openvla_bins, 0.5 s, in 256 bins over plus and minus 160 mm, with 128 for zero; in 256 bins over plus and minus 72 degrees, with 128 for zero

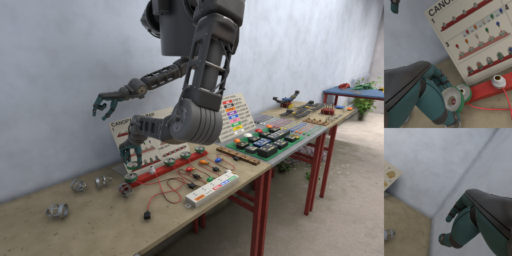R -406 -56 999, -44 89 -6, -65 -37 -66, 16, tips 15 25 125, 15 69 126, 7 44 74, -10 40 66. L -251 151 970, 4 94 34, 82 17 -55, 52, tips 15 -12 125, 23 -79 126, 6 -79 126, -10 -42 56. Base. Camera 588, -2 -95 -32

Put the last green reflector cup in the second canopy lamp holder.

128 128 128 128 128 128 43 128 128 128 128 128 128 128 128 128 128 128 128 162 104 197 129 145 133 98 128 128 128 128 128 128 128 128 128 128 128 128 128 128 128
